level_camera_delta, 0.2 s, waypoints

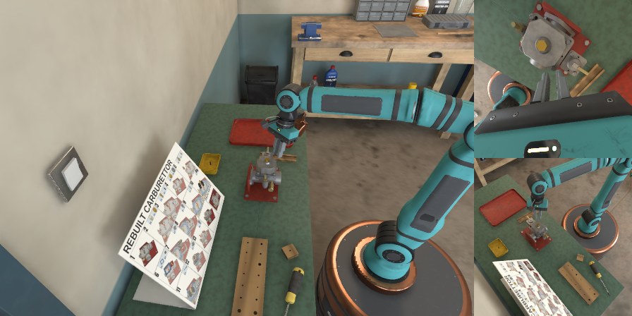R 124 733 847, -16 98 -12, -60 0 80, 14. Camera 871, -3 66 75, 100 4 0

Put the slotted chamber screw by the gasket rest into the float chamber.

R473462494519490478500
